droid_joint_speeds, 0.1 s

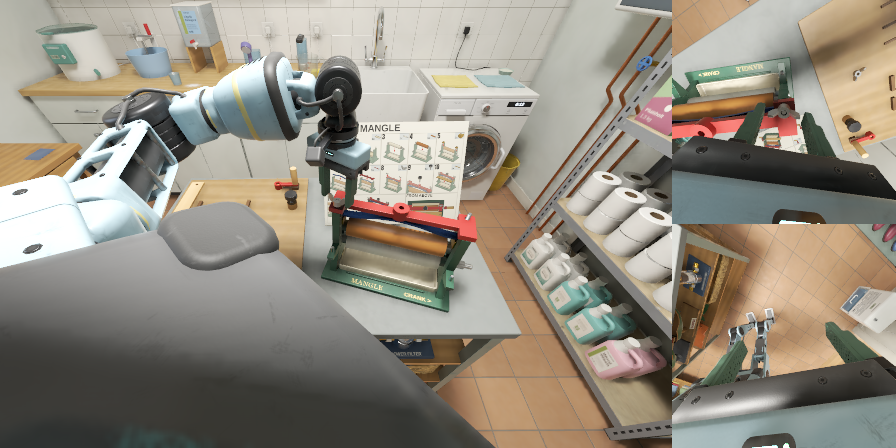R joints 15 116 21 131 121 -85 46, 307 -344 328, -1 0 -100, 0 -100 0, 110. L joints 102 66 -73 114 -86 102 -126, 421 342 238, -2 -1 -100, -11 99 -1, 52. Torso joints 472. Base. Head 45 46. Camera 126 57 573, 50 49 -72, 70 -71 0

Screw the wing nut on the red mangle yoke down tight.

[0.01, -0.01, 0.00, 0.00, 0.00, 0.00, 0.00, 0.00, 0.11, -0.04, 0.07, -0.05, 0.09, 0.14, 0.00, 0.53, 0.000, 0.000, 0.000, 0.00, 0.00, 0.00]
